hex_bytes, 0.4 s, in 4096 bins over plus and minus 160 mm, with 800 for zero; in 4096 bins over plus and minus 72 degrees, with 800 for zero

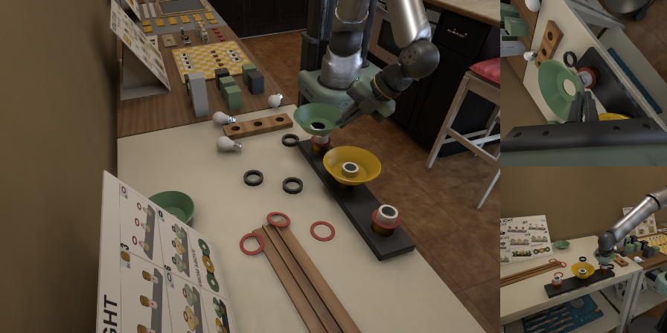R 221 470 715, -56 80 21, 74 59 -31, 4. Base. Camera 1424, -2 65 76, 100 3 0

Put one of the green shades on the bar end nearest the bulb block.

84F8CB815800800800FFD800800800
